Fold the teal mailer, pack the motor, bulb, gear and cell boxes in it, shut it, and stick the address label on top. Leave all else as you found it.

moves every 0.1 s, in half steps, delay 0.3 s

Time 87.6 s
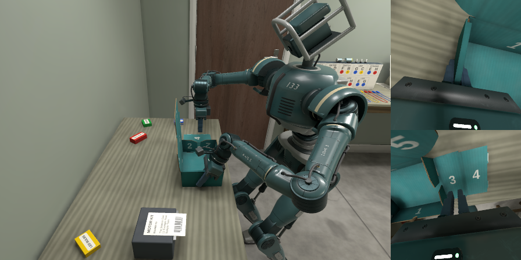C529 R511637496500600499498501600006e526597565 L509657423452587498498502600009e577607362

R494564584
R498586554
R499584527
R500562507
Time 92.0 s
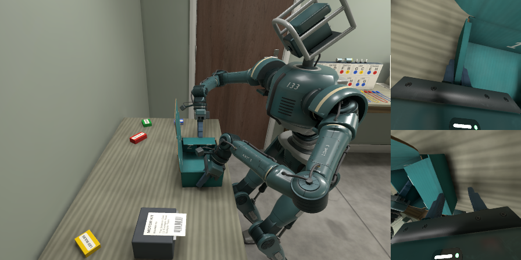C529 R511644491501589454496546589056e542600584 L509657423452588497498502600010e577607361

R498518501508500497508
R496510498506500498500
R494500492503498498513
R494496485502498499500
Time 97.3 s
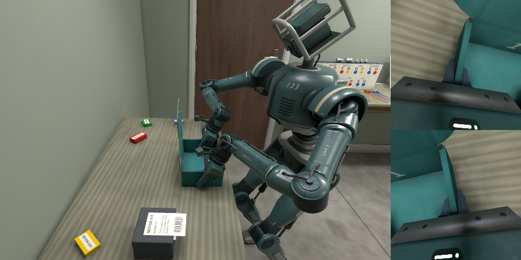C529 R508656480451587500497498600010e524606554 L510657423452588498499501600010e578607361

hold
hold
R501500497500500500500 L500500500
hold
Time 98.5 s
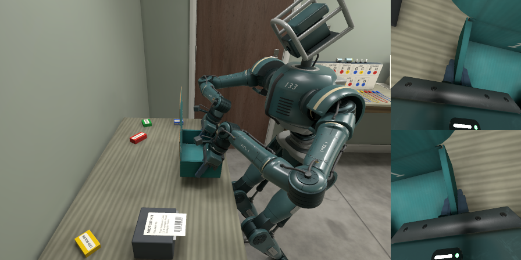C529 R506645483450587500499499600010e521600557 L507647426452588500501501600010e572602362

B509488489
B507495493
B515497488
B530494478
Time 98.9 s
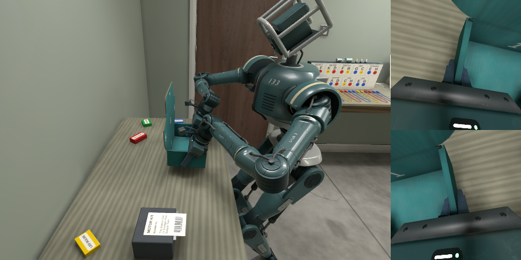C529 R496646499451587503505499600010e516600572 L493647442452588502507501600010e555602374

B539491471
B537490473
B523494482
hold
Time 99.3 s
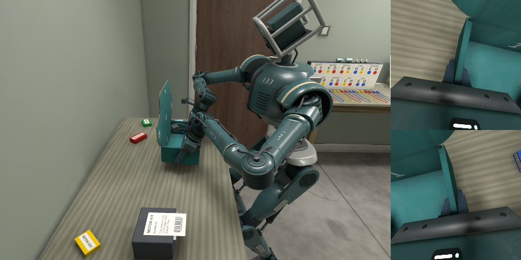C529 R490645504450587505509499600010e512600576 L485647447452588504511501599010e543602377

hold
hold
hold
hold
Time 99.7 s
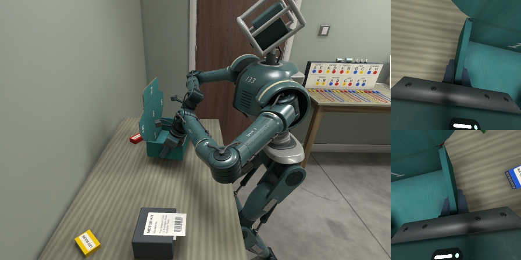C529 R479646512451587508514499599010e506600582 L471647456453588507517501599010e526602382

hold
R496500473500490500500 L515500473500490500500
R492500450500480500500 L533500446500480500500
R491500434500474500500 L543502432500476500500
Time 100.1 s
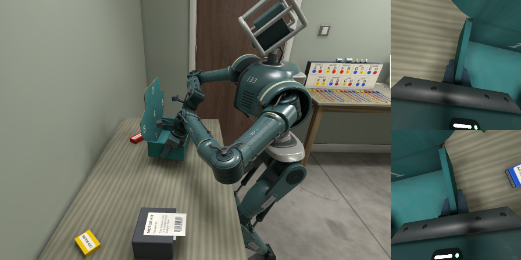C529 R480646511451587508514499599010e507600582 L472647455453588507516501599010e527602382

R493502432500474500500 L541502433500476500500
R493504432498474501500 L541504436500476500500
R491506431498474501500e483498458 L543506435500474500500
R490510429498474501500e484496455 L545510435500474500500
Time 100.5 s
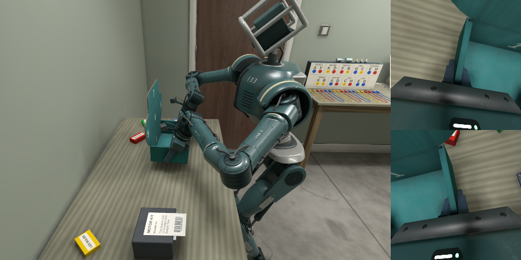C529 R479646503451587502503499600010e504601577 L477647446452588502505501600010e533601376

R494514434500476500500 L541516440499476498500
R496530459500486500500 L527530462499486498500
R499544484 L511544485
R500542500 L502542499e502510503
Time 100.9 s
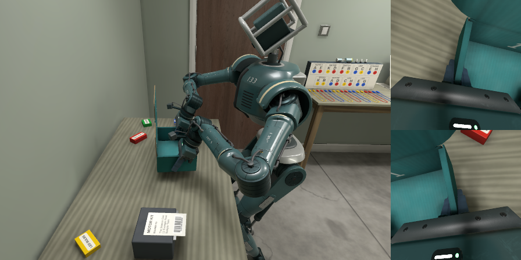C529 R477647489451587493484499599010e500601567 L486648432452588493486501599009e544600368

R501528502 L501528502e498504504
R500512500 L500512500
hold
hold
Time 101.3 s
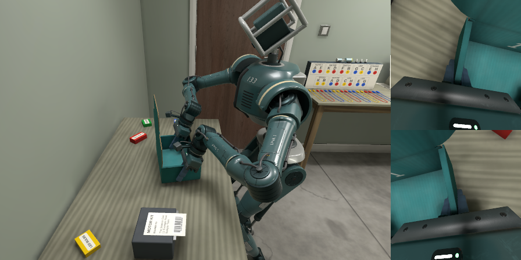C529 R476654483452587490478499597010e501604564 L489656428453588490480501598009e548602366

hold
R500500500500500500500 L500500500500500500500
hold
hold
hold
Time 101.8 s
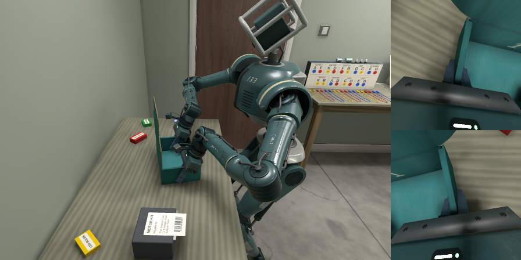C529 R476656484452587490478499598010e501605564 L489657428454588490480501598009e548602366

R500500500500500500517 L500500500500500500516
hold
hold
hold
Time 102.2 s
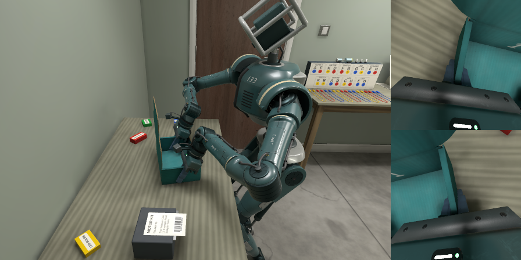C529 R476656483452587490478499598011e501605564 L489657428454588490480501598009e548602366

R503482501503500493500 L504482502501500494500
R511438505508502473500 L515438504505498475500
R513400515510502454514 L524400496509494460517
R507394539509498450500 L526394470509492457500
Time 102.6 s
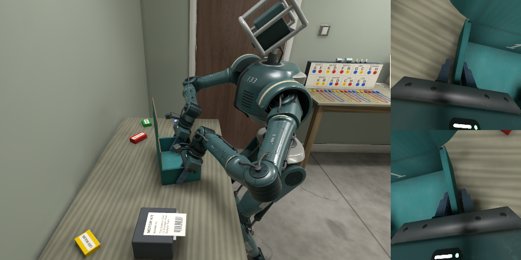C529 R476656484453588490478499598027e501605564 L489657428455589490480501598025e548602366

R492416566507496461538 L522414437507490468540
R478450595504494478500e514464570 L519448400501484487534
R464480614502494492536 L510478377495480503540
R450494619500494500500 L490492369493480512535
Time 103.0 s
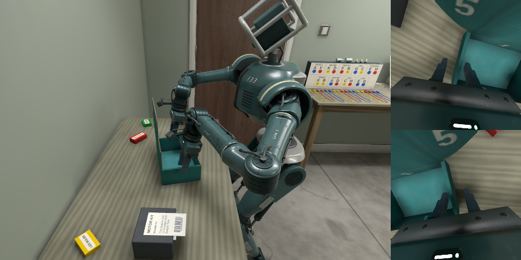C529 R478637489480598496478499597043e498596564 L494638424478597494476501597045e546594365

R439498612500494500519 L464494372493480515500
R425500602500494500500 L438496380490480514500
R415502595500494500500 L419498393490480514500
R411504593500494500500 L406500405492480513500e467504508
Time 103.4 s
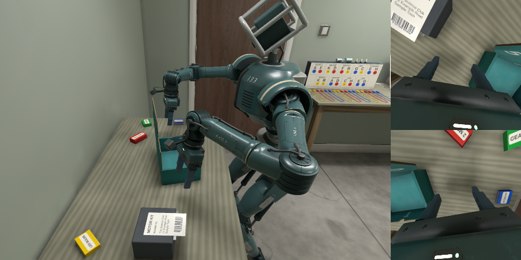C529 R470632512486599496473500596079e504591581 L494633399477597489463502593081e562587357

R408502592500492500500 L395500417493478515500
R408502592501492502500 L381498436491478516500
R417518584501494502500 L372500452490480514500
R438554565501496502500e498510494 L368500462492482513500
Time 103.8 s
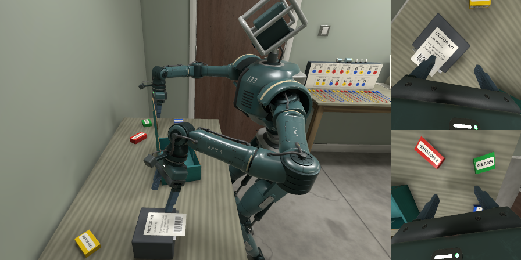C529 R452633532487599495469501595084e509590590 L477633377471593479449503586094e563586357

R461570539e497514492 L368498467493482515500
R482546517e498514494 L369500468491480516500
R495514503 L380512470490482514500
L406546479492486510500
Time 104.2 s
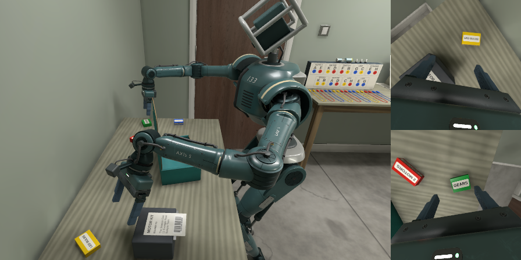C529 R437639548487599495465501594084e509590589 L450633366466589470437502578094e545590364

L436568488496492508500
L468550495
L489518502
hold
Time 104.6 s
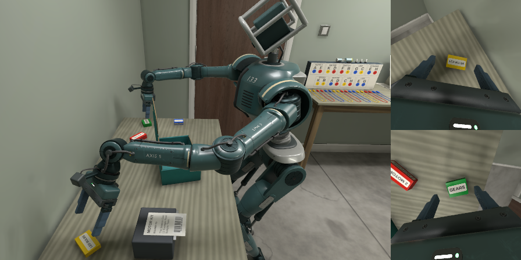C529 R436643549487599495465500594084e508592589 L429639360464585462428501570094e526592380

L498500504498500501500
hold
hold
hold
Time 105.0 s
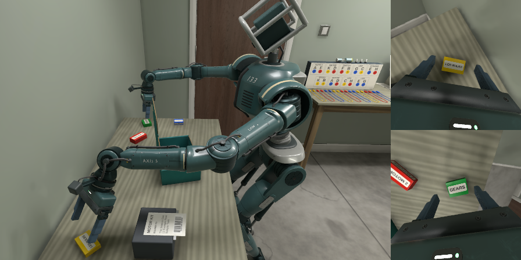C529 R436643549487599495465500594084e508592589 L426643360462584461428500569094e522594384

hold
R500502500
L501498502
hold
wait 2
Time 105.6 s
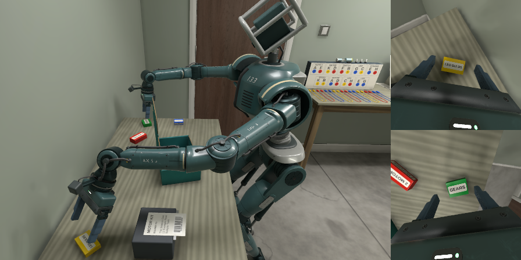C529 R436643549487599495465500594084e508592589 L426643360462584461428500569094e522594384

R501536504500494500500 L502534499
R502568506500490500494 L502568499500500500494
R502576506 L502578499
R499556503 L498556501
R500532500 L500530500
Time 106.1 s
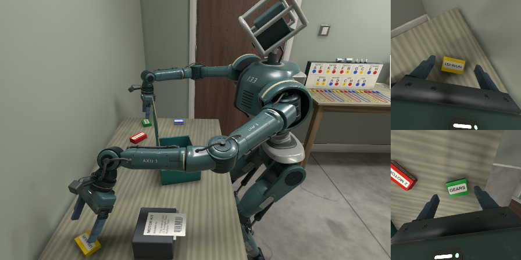C529 R436645549486599495464500593084e509593589 L426645360462584461428500569094e522595384

hold
hold
R501500502500500500479 L502498499500500500480
hold
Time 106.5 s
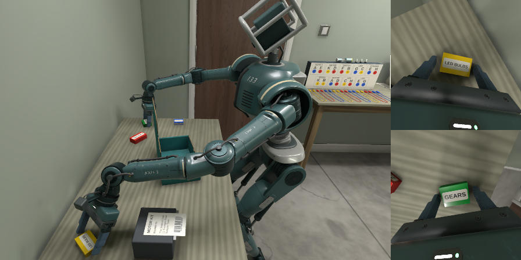C529 R436658550487599495461500592078e509598588 L427657360462584461428500569088e522600388

hold
hold
L500500500500500500497
hold
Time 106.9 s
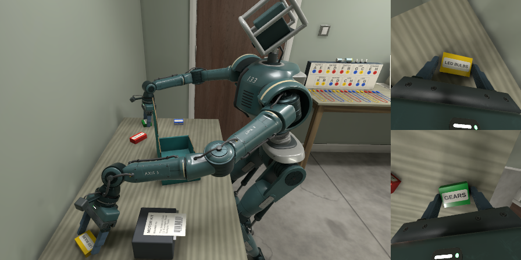C529 R436658550487599495461500592069e509598588 L427657360462584461428500569079e522600387

hold
R500446500 L500472500e500482490
R501396497 L500444500e502470482
R515376483 L500426500
R534396465500502500500e498458511 L503432501
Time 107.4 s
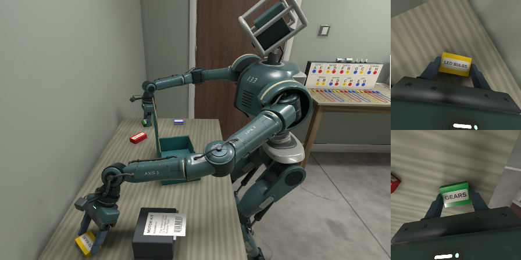C529 R436657550487599495461500592059e510598588 L427657360462584461428500569069e522600387

R556434440500504500500e502474511 L505432504
R577472418502506499500e503494505 L515436507502502499500
R589494407501508497500e497504495 L530448516502506499500
R588498406499508498500 L545464520502508496500
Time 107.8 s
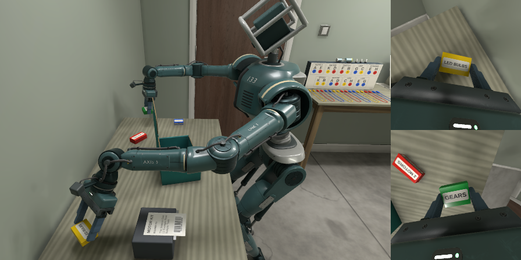C529 R440634545486599495462500592059e509590590 L427643360462584460428500569069e523594384

R588500406499506498500 L557480524502510496500
R586500402500506500500 L561492529502512496500
R573500397500508500500 L564500529502512496500
R555500385499508498500 L564502529502512496500
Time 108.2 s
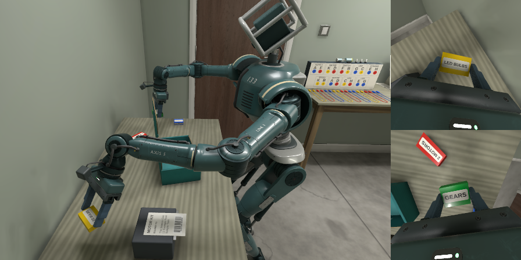C529 R458632526486599495467500594059e509589590 L434633363462585463431501572069e529591376

R533500378499508498500 L564502529502512496500e554492466
R518498374500506500500 L564502529502512496500
R510498372500506500500 L564502529502512496500
R508504373500506500500 L564502529504512495500
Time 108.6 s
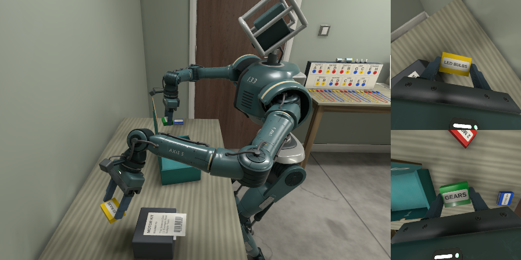C529 R472633504486599496472500596059e503592579 L448632370461586467438501578069e540591367

R506524385500506500500e489502391 L562502530504512495500
R506552402498506501500e499514406 L562500530502512496500
R503588440e508538448 L561502533502512496500
R502608474e513552479 L560500534502512496500
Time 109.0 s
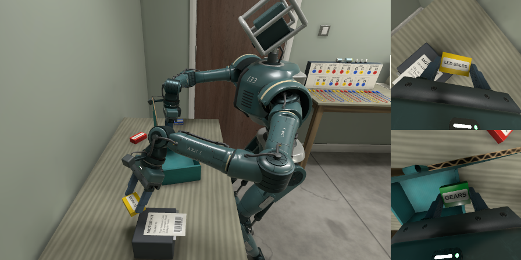C529 R474633477486599497476499597059e496592554 L461632376460587472445501584069e551590362

R499586498 L559500537502512496500
R499548503 L559500540502512496500
R499528503 L555502542504512495500
R500524500500500500509 L554500543502512496500
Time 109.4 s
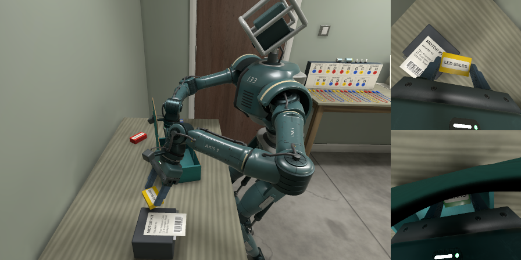C529 R475651466486599498479499598059e497598541 L474632382460589477453502588069e560587358

R500514500 L553500546502512496500
R500504500 L552500547502512496500
L543502553504512495500
R498496501 L533502560504514495500
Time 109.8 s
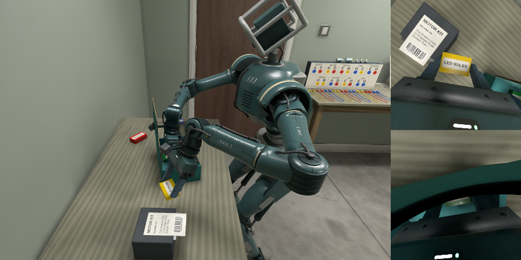C529 R475657467486599497478500598068e498602542 L486632391460590482461501592069e567586356

R500468500 L517500568502514496500
R500438500 L504500570502514496500
R500424500 L493500571502512496500e436516520
R498422501 L485500571502512496500e431514523
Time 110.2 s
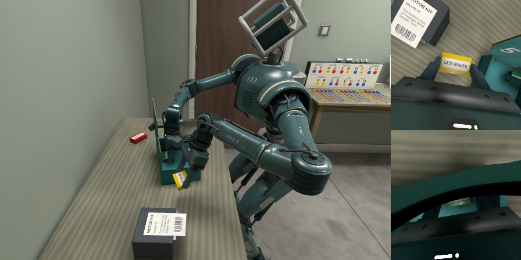C529 R475656467486599497478500598068e498602541 L494633403462592488470500595069e569585356

R500422500 L468498580e408522539
R500428507500498500500 L452500589e392526555
R501454548500490500500 L442500596
R501482594500482500500e501494594 L444506592
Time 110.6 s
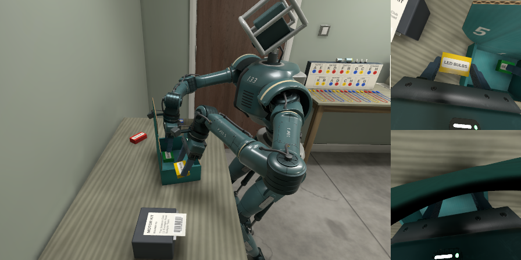C529 R475641467486599497479500598068e496596542 L492632418463593492478500598069e556589359

R504498619499476498500e510498621 L454530578
R502502620501474497500 L465562555
R498502618502474499500 L480592528
R486500614500474500500 L494600509
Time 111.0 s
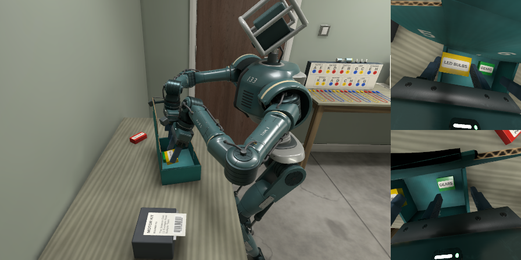C529 R475632476486599496472500596068e495591551 L482633435463593492478500598069e534594372

R455500601500474500500 L502576499
R425500585502474499500 L502544499
R408502570502474499500 L499526498
R399500562500474500500 L500522500500500500509
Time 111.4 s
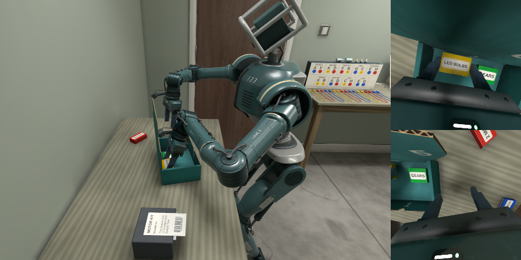C529 R473632504487599493452500588068e501592576 L478652443464593492478500598069e530602379

R396500549500474500500 L502514499
R394502529500472500500
R405506478499470503500
R422514435499472503500e462490402
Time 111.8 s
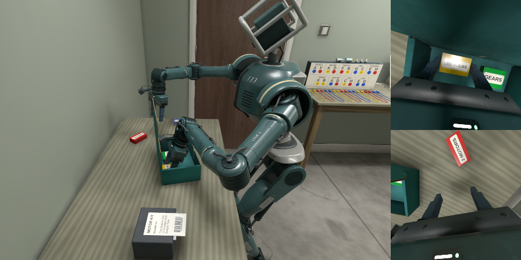C529 R454632518490599491437500577068e504590583 L478657443463593492478500598077e531605379

R448544427501480502500e470500407
R468568447501488502500e485518432
R486556473501494502500e494522463
R495524489 Le497492499
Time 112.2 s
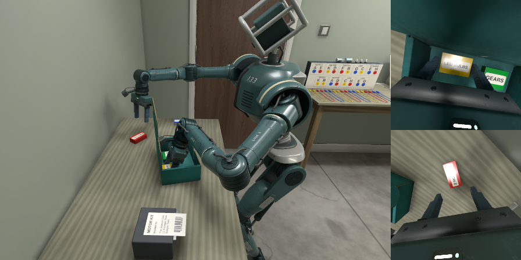C529 R436634513492599488423501563068e499589569 L478657442463593492478500598078e531606379

hold
hold
hold
hold
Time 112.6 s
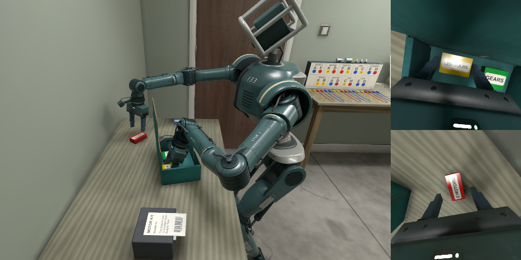C529 R433643508492599489420500560068e497591560 L478657442463593492478500598078e531605379

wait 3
L502448499
L502398496502500499497
L510378483501500494500
L526394463502500489491
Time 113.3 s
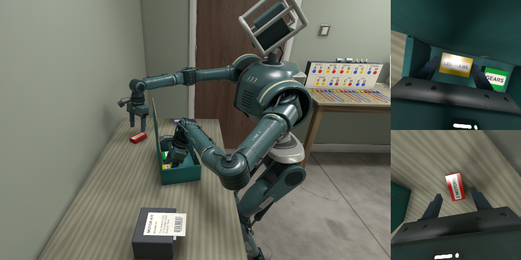C529 R433643508492599489420500560068e497591560 L478657442463593492478500598078e531605379

L546428432504500481500
L562464407506500474492e576464434
L573484394506500469500e594466431
L575490393506500469492
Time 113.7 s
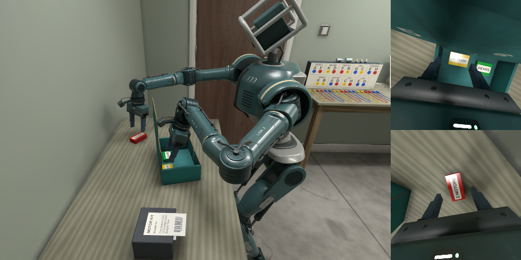C529 R433643508492599489420500560068e497591560 L481633437468595493478499598066e531596375

L575492393506500469500
L569492399506500469500
L543494435504500481500
L516498474502500492500
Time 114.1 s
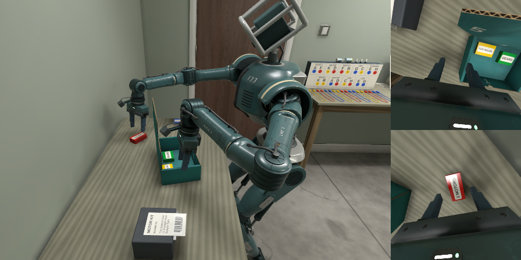C529 R433643508492599489420500560068e497591560 L496630415488599498479500598050e549589362

hold
hold
R501534497500498500500
R501566497500496500492
